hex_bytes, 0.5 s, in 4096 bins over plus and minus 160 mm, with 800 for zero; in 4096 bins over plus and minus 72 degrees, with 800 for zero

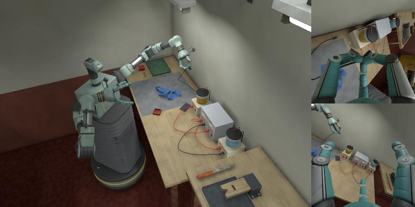R -225 801 1025, 92 7 39, 39 1 -92, 142, tips 0 -82 147, 71 41 147, -71 41 147. L 192 981 1493, 35 70 -62, 35 -71 -61, 2, tips 0 7 130, 8 -4 133, -9 -4 132. Base. Camera 1285, -5 67 74, 100 8 0

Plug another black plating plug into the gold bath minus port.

7FF804802800800800000800800800800800800800800800784C0840076B8567B5FFF800800800800800800800800800800800800
